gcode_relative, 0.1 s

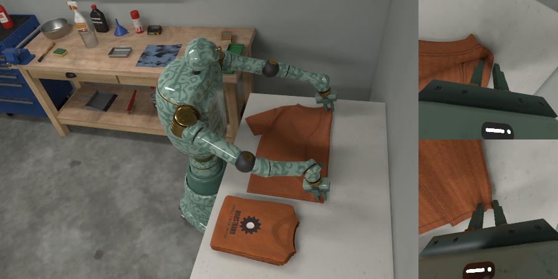R 667 -238 26, 30 1 -95, 95 0 30, 22. L 670 381 26, 30 0 -95, 95 -1 30, 22. Base. Camera 627 -1266 1486, -29 64 -71, 95 27 -14

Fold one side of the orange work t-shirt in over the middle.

T1 G91 G1 X0.5 Y0.4 Z2.1 A-0.2 B-0.1 C0.0 S29.8
T2 G91 G1 X0.5 Y0.2 Z1.9 A0.0 B0.0 C0.0 S29.8
